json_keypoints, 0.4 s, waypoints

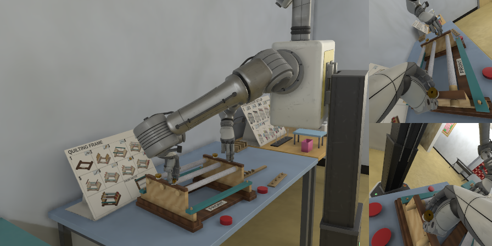R 423 -273 182, 1 0 -100, -37 93 -1, 30, tips 15 27 134, 26 74 135, 7 74 135, -11 44 71. L 529 93 183, -1 1 -100, -21 98 2, 31, tips 15 -27 134, 26 -74 135, 7 -74 136, -11 -44 71. Base. Camera -212 1291 739, 48 -85 -22, -87 -49 -3
{"right": {"points": [421.9, -272.6, 301.9, 432.8, -296.3, 182.1, 414.1, -249.4, 181.8], "thumb": [14.7, 27.2, 134.2], "index": [26.1, 73.8, 135.3], "middle": [6.7, 73.9, 135.2], "ring": [-11.1, 43.6, 71.0]}, "left": {"points": [530.3, 91.7, 302.7, 523.1, 118.2, 183.1, 534.1, 68.2, 182.3], "thumb": [14.7, -26.8, 134.0], "index": [25.8, -74.0, 135.2], "middle": [6.9, -74.3, 135.6], "ring": [-10.8, -43.6, 71.0]}, "base": [0.0, 0.0, 0.000]}

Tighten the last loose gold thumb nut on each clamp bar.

{"right": {"points": [423.2, -270.5, 303.1, 447.0, -279.3, 183.1, 399.3, -262.4, 183.1], "thumb": [15.0, 26.7, 134.1], "index": [26.1, 73.1, 135.3], "ring": [-11.1, 43.6, 71.1]}, "left": {"points": [528.7, 92.5, 303.5, 505.8, 105.1, 183.6, 550.2, 80.5, 183.3], "thumb": [14.8, -26.7, 134.0], "ring": [-10.8, -43.6, 71.1]}, "base": [0.0, 0.1, 0.000]}
